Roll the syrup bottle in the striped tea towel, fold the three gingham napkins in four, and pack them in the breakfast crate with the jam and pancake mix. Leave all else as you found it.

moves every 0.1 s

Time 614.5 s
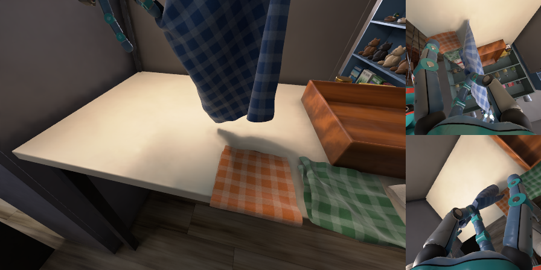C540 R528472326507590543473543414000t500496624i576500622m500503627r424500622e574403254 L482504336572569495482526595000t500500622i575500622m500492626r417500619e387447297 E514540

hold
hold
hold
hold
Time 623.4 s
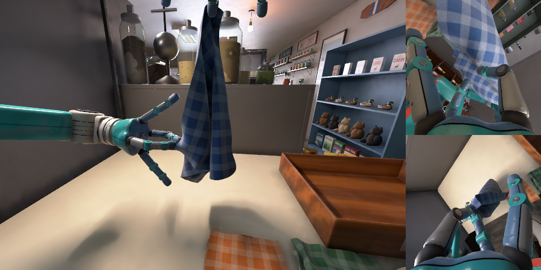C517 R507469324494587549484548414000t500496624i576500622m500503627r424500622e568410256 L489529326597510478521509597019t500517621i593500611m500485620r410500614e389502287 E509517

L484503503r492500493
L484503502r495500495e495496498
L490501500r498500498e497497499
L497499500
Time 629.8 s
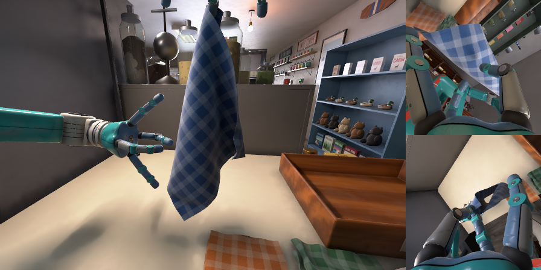C517 R507469324494587549484548414000t500496624i576500622m500503627r424500622e568410256 L484530327597510478521509597033t500524623i596500608m500477623r403500608e387502285 E509517

hold
hold
hold
hold
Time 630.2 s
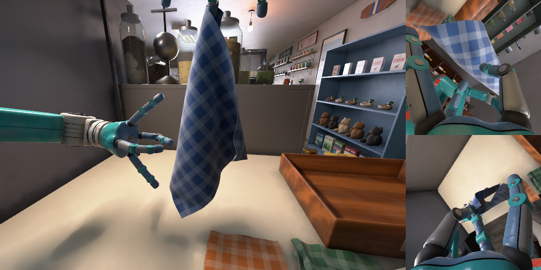C517 R507469324494587549484548414000t500496624i576500622m500503627r424500622e568410256 L484530327597510478521509597033t500524623i596500608m500477623r403500608e387502285 E509517

hold
hold
hold
hold
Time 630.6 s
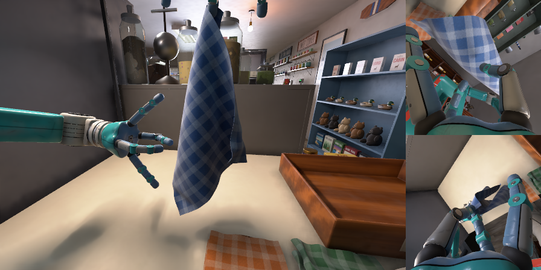C517 R507469324494587549484548414000t500496624i576500622m500503627r424500622e568410256 L484530327597510478521509597033t500524623i596500608m500477623r403500608e387502285 E509517

hold
hold
hold
hold
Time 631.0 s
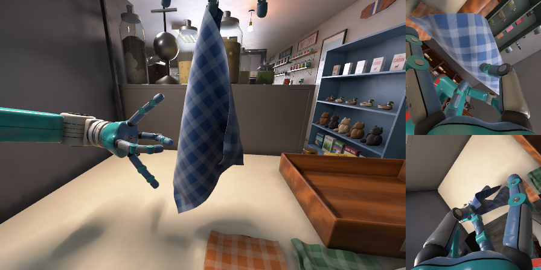C517 R507469324494587549484548414000t500496624i576500622m500503627r424500622e568410256 L484530327597510478521509597033t500524623i596500608m500477623r403500608e387502285 E509517

hold
hold
hold
hold
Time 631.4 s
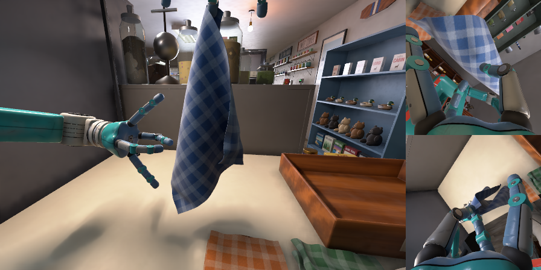C517 R507469324494587549484548414000t500496624i576500622m500503627r424500622e568410256 L484530327597510478521509597033t500524623i596500608m500477623r403500608e387502285 E509517

hold
hold
hold
hold
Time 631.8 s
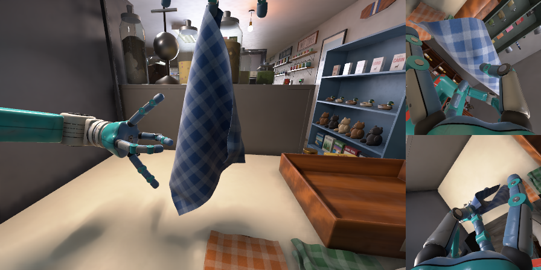C517 R507469324494587549484548414000t500496624i576500622m500503627r424500622e568410256 L484530327597510478521509597033t500524623i596500608m500477623r403500608e387502285 E509517

hold
hold
hold
hold
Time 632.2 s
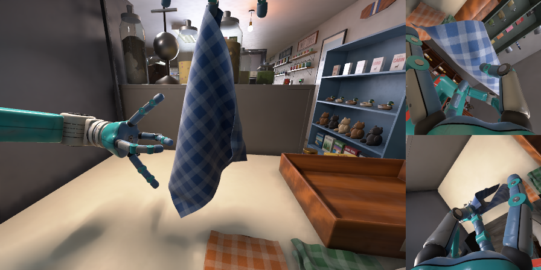C517 R507469324494587549484548414000t500496624i576500622m500503627r424500622e568410256 L484530327597510478521509597033t500524623i596500608m500477623r403500608e387502285 E509517

hold
hold
L499499499t500499500
R500499499500504502500 L496499498500499500500t500498499m500502499
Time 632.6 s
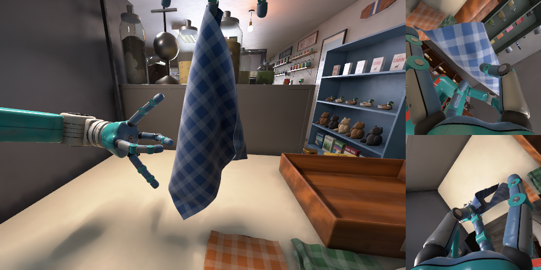C517 R507469324494587549484548414000t500496624i576500622m500503627r424500622e568410256 L483531327597510478521509597033t500524623i596500608m500477623r403500608e387502285 E509517

R500499499499509505500 L494500496500498500500t500493497i498500502m500508497r503500502
R499498498499511506500 L492500495500497500500t500498500i500500501m500501500r500500501
R499498498499511506500 L492500495500497499500t500495498i498500502m500507498r502500502
R500498499499511506500 L492500496500497499500t500502502i500500499m500498502r498500499
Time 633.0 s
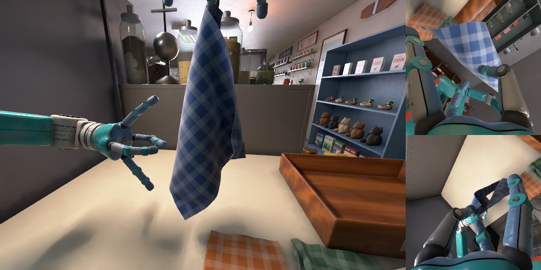C517 R507469324494587549468545416000t500496624i576500622m500503627r424500622e567410255 L480531326598510482517509598025t500519622i596500609m500481622r405500609e384502282 E509517

R500498499499511506500 L493500496500497500500t500498499m500504499r500500501
R500499499499511506500 L494500496500496500500t500503501m500497501r499500499
R500499499498511506500 L494499495500496500500t500501501i503500497m500498501
R500499499498512506500 L494500495500497500500i503500497
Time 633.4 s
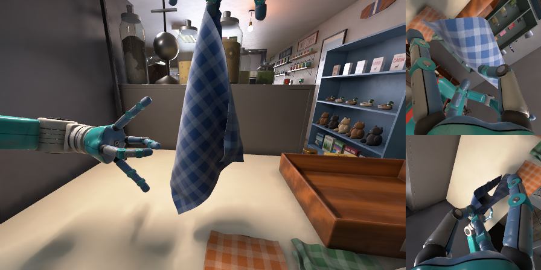C517 R507469324494588548451539422000t500495624i576500622m500503627r424500622e567409255 L478532325599510487512509599026t500520622i593500611m500481622r404500609e380501279 E509517

R500499499499512506500 L494500496500497499500
R500499499499511506500 L494500496500497499500
R500498499499511506500 L494500495500497500500
R500498499499511506500 L495499495500497500500
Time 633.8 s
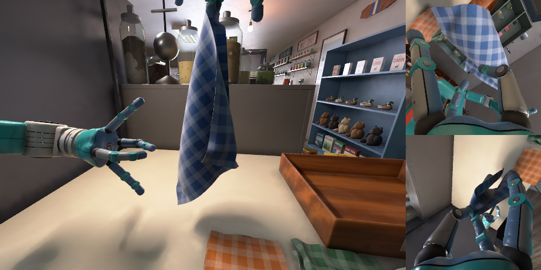C517 R507469324494588547435533431000t500495624i576500622m500503627r424500622e565409254 L475532323599509492508509599027t500520623i593500612m500480623r404500608e377502276 E509517

R500498499499511506500 L495499495500496500500
R500498499499511506500 L496500496501496500500
R499498499499511506500 L496500495501496499500
R500499499498511505500 L496500495501496499500
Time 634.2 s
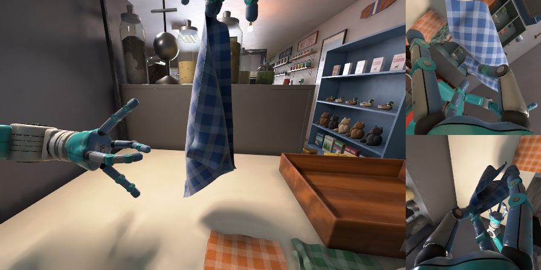C517 R507469324494588547422525443000t500495624i576500622m500503627r424500622e565408253 L473532322600509498502508600027t500520623i593500612m500480623r404500608e374502272 E509517

R500499499498511505500 L496500495501496500500
R500499499499510505500 L497500495501496500500
R500499499499511506500 L497500495501496500500
R500498499499511506500 L496499495501496500500
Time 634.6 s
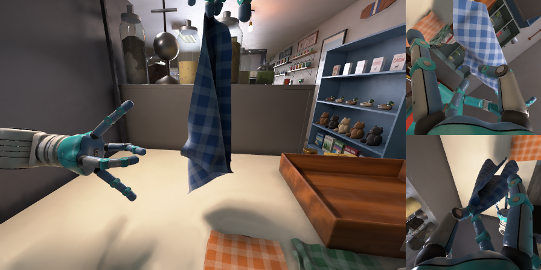C517 R507469324495589545412517456000t500495624i576500622m500503627r424500622e563408253 L472533320600508504496507600027t500520623i593500612m500480623r404500608e371502268 E509517

R500498499499511505500 L496499495501496500500
R500499499499511505500 L497500495501496499500
R500499499499511506500 L497500495501496499500
R500498499499511506500 L498499495502495500500
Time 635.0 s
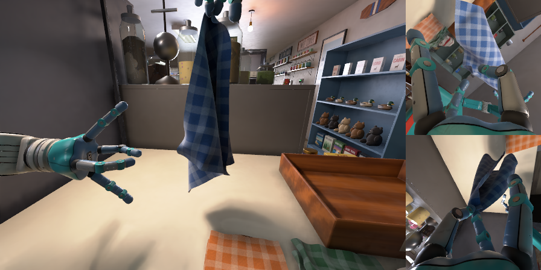C517 R507469324495589545405509470000t500495624i576500622m500503627r424500622e562408252 L470533318599508510490505599027t500520623i593500612m500480623r404500608e369503264 E509517

R500498499498511505500 L498500495501495500500
R500499499498511505500 L498500495501496500500
R500499500499510505500 L498500495501497500500
R500498499500506503500 L499499497501498500500
